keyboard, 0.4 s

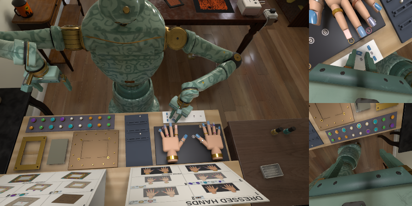R -389 650 407, 1 100 2, -100 1 -6, 110. L 152 876 376, -24 93 -29, -78 0 63, 26. Base. Camera 1682, 5 88 47, 100 -5 0

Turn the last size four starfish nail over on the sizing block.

L> a1 r7 s1 i5 q5 l3
